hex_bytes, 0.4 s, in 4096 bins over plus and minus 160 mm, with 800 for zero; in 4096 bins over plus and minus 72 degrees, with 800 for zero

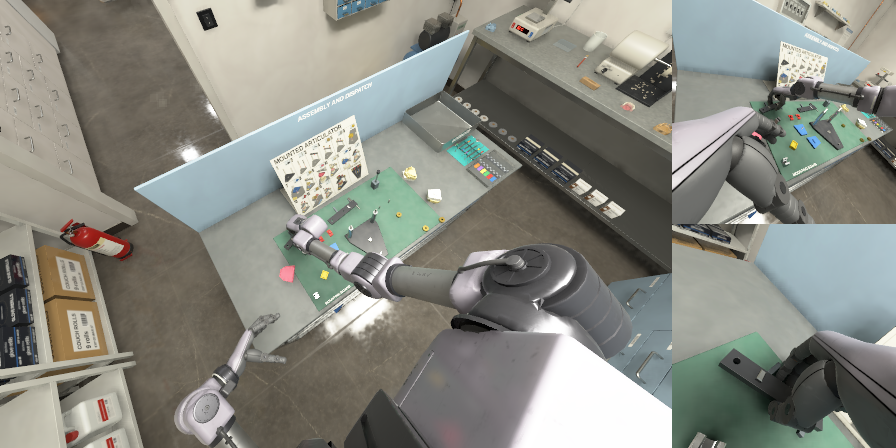R -172 934 368, -1 100 1, -81 -2 59, 26, tips 15 26 124, 22 68 125, 5 68 125, -11 40 66, -27 38 59. L -165 718 -37, 82 55 16, 32 -21 -92, 96, tips 15 12 123, 26 -105 124, 5 -106 125, -16 -106 122, -40 -102 103. Base. Head -48 66. Camera 962, 0 91 41, 100 0 0

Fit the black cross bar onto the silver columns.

800800800800800800ED28168B17BC7F57B77E28007AB7D98037FD7DF8027FD7E5800800800800800800000800800800800800800800800800800800800800800800800800800800800
